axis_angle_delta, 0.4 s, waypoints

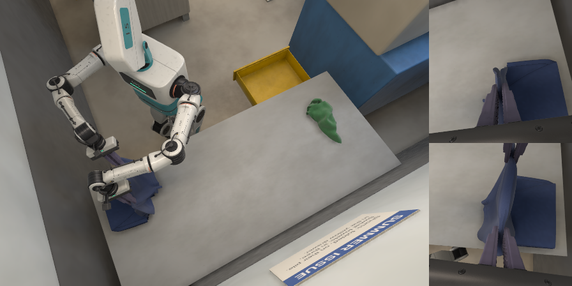R 488 110 1035, 12 37 -92, 83 -55 -10, 11. L 593 265 1032, 6 27 -96, 83 -55 -10, 9. Base. Camera 463 669 2154, -27 -20 -94, -55 84 -2

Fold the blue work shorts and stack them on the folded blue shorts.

right position: -0.8 3.0 0.0; rotation: -0.02 0.04 1.00 3.3; gripper: 0.6
left position: -1.8 3.7 0.0; rotation: -0.03 0.06 1.00 3.8; gripper: 0.6
base: 0.0 0.0 -3.7
